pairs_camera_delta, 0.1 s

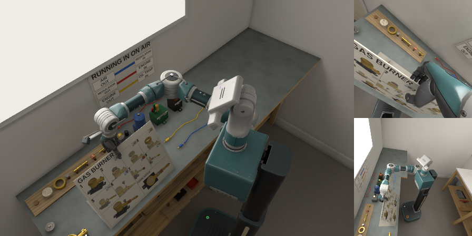R -266 160 1160, 38 81 45, -63 -13 76, 39, tips 15 20 124, 21 74 125, 4 74 125, -12 75 122, -28 77 109. Base. Camera 1227, -3 -64 -77

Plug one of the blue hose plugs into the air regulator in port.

position x=+0 y=+0 z=+0 grip=-10 thumb thumb_x=+0 thumb_y=+5 thumb_z=+0 index index_x=+0 index_y=-5 index_z=+0 middle middle_x=+0 middle_y=-5 middle_z=+0 ring ring_x=+0 ring_y=-5 ring_z=+0 little little_x=+0 little_y=-5 little_z=+0 | base forward=+0 left=+0 turn_left=+0.0
